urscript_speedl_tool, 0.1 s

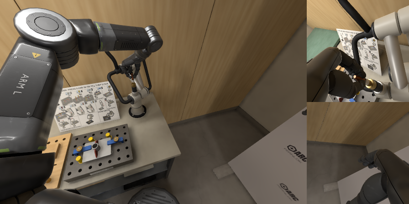R 484 276 179, 0 100 0, 37 0 93, 96, tips 15 -12 123, 21 106 124, 4 106 125, -13 107 122, -28 104 102. L -112 313 526, -5 100 3, 96 6 -28, 2, tips 15 -37 124, 24 -52 125, 6 -56 125, -11 -43 56, -22 -42 51. Base. Head 12 44. Camera 710, 0 70 72, 100 0 0

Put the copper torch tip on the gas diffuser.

speedl(in_tool([0.004, -0.001, -0.002, 0.00, 0.00, 0.00]), a=5) # right
rq_move(0) # right
set_thumb([0.000, 0.000, 0.000]) # right
set_index([0.000, 0.000, 0.000]) # right
set_middle([0.000, 0.000, 0.000]) # right
set_ring([0.000, 0.000, 0.000]) # right
set_little([0.000, 0.000, 0.000]) # right
speedl(in_tool([-0.007, 0.000, 0.000, -0.04, 0.12, 2.09]), a=5) # left
rq_move(255) # left
set_thumb([0.000, 0.000, 0.000]) # left
set_index([0.000, 0.000, 0.000]) # left
set_middle([0.000, 0.000, 0.000]) # left
set_ring([0.000, 0.000, 0.000]) # left
set_little([0.000, 0.000, 0.000]) # left
set_base([0.000, 0.000, 0.00])
set_head([0.00, 0.00])
